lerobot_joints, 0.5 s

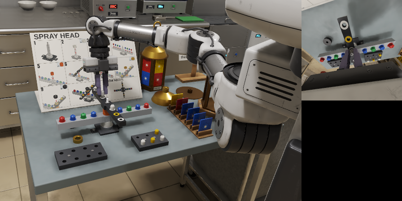R joints 48 97 -93 73 -72 99 47, 795 -109 125, -23 9 -97, -38 -93 0, 13. Torso joints 639. Base. Camera 76 507 590, 56 -69 -46, -75 -66 9
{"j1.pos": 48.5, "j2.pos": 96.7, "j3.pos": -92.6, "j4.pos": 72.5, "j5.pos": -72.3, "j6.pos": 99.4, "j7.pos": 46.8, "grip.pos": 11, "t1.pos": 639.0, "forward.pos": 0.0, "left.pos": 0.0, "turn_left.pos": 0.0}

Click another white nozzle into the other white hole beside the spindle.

{"j1.pos": 52.4, "j2.pos": 97.5, "j3.pos": -92.4, "j4.pos": 81.3, "j5.pos": -76.7, "j6.pos": 92.8, "j7.pos": 50.6, "grip.pos": 0, "t1.pos": 638.7, "forward.pos": 0.0, "left.pos": 0.0, "turn_left.pos": 0.0}
